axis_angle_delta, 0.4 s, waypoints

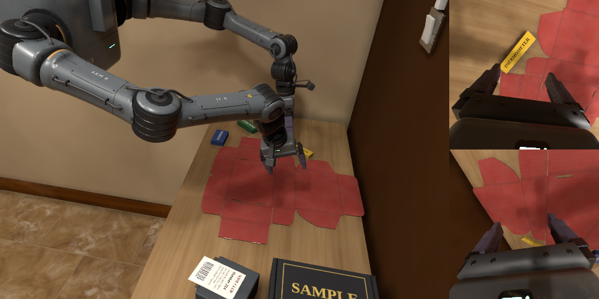R 666 -31 137, 35 27 -90, -93 -2 -37, 94. L 665 247 135, 25 1 -97, 2 -100 0, 94. Base. Camera 614 -931 797, -13 81 -57, 98 19 4

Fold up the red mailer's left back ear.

right position: 0.0 0.0 -2.6; rotation: 0.01 0.78 -0.62 0.5
left position: 0.0 0.0 -2.6
base: 0.0 0.0 0.0
